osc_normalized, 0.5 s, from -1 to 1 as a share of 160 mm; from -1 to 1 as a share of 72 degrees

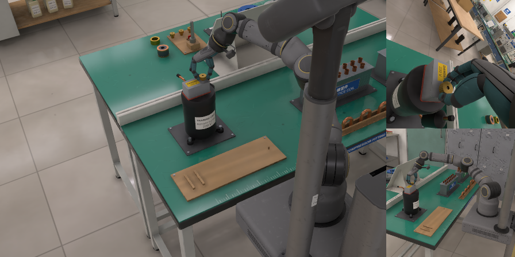R 624 42 239, 0 0 -100, 53 85 0, 18, tips 13 24 104, 20 55 105, 5 54 104. Base. Camera -506 585 1099, 69 -30 -66, -45 -89 -7

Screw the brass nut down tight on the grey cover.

[-0.007, 0.008, -0.005, -0.002, 0.007, -0.660, 0.93, 0.000, 0.008, -0.001, 0.000, 0.000, 0.000, 0.000, 0.000, 0.000, 0.000, 0.000, 0.000]
